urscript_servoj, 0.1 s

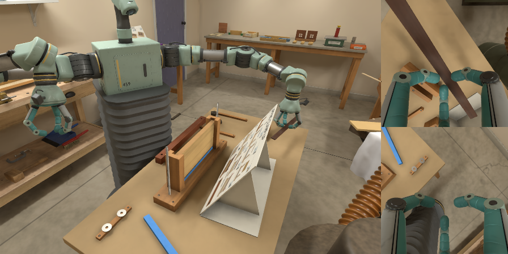R joints 117 72 -94 131 -129 121 -28, 396 -358 268, 29 -11 -95, -69 -71 -13, 40, tips 0 -28 132, 24 14 133, -24 14 133. L joints 93 61 -107 54 -108 94 -19, 515 589 82, 0 0 -100, 95 30 0, 23, tips 0 23 133, 15 -10 132, -14 -10 132. Torso joints 384. Base. Camera 1142 -307 651, -75 43 -50, 50 87 0
servoj([2.0434, 1.2584, -1.6353, 2.2875, -2.2457, 2.1140, -0.4973]) # right
rq_move(184) # right
set_thumb([0.000, -0.028, 0.132]) # right
set_index([0.024, 0.014, 0.133]) # right
set_middle([-0.024, 0.014, 0.133]) # right
servoj([1.6165, 1.0598, -1.8682, 0.9406, -1.8933, 1.6446, -0.3286]) # left
rq_move(214) # left
set_thumb([0.000, 0.023, 0.133]) # left
set_index([0.015, -0.010, 0.132]) # left
set_middle([-0.014, -0.010, 0.132]) # left
set_torso([0.384])
set_base([0.000, 0.000, 0.0000])

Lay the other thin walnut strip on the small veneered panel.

servoj([2.0429, 1.2601, -1.6357, 2.2863, -2.2458, 2.1127, -0.4993]) # right
rq_move(183) # right
set_middle([-0.024, 0.014, 0.132]) # right
servoj([1.6177, 1.0578, -1.8685, 0.9412, -1.8943, 1.6455, -0.3267]) # left
rq_move(240) # left
set_thumb([0.000, 0.019, 0.131]) # left
set_index([0.014, -0.008, 0.130]) # left
set_middle([-0.013, -0.008, 0.131]) # left
set_base([0.000, -0.003, 0.0114])
